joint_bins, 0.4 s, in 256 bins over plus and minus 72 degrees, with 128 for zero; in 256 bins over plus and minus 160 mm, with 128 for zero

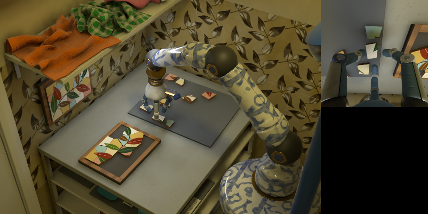R joints -4 39 -16 84 12 59 -78, 583 -68 52, 0 0 -100, 46 89 0, 45, tips 0 -30 147, 26 15 146, -26 16 147. Torso joints 440. Base. Camera -162 1028 1206, 42 -63 -65, -84 -55 -1

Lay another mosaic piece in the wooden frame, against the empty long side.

130 129 129 128 128 127 124 81 128 128 128 128 128 128 128 128 128 128 128 128 128
